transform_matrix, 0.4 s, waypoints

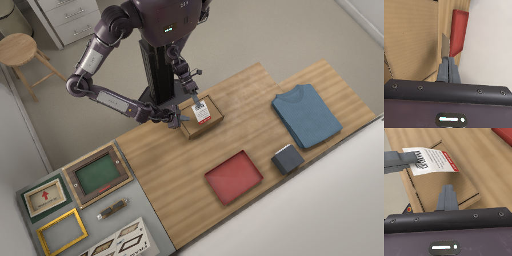R 381 -93 138, 22 71 -67, 90 -41 -13, 0. L 348 -5 162, 86 1 -50, 50 0 86, 0. Base. Camera 853 -415 1479, -29 22 -93, 53 85 4
right matrix: 0.370 0.901 0.224 0.381 0.575 -0.412 0.707 -0.093 0.729 -0.133 -0.671 0.138; gripper: 0.000
left matrix: -0.005 0.502 0.865 0.348 1.000 -0.002 0.006 -0.005 0.005 0.865 -0.502 0.162; gripper: 0.000
base: 0.000 0.000 0.000

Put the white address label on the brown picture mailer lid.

right matrix: 0.371 0.901 0.224 0.381 0.576 -0.412 0.706 -0.092 0.729 -0.133 -0.672 0.138
left matrix: -0.005 0.504 0.864 0.346 1.000 -0.001 0.006 -0.004 0.004 0.864 -0.504 0.142
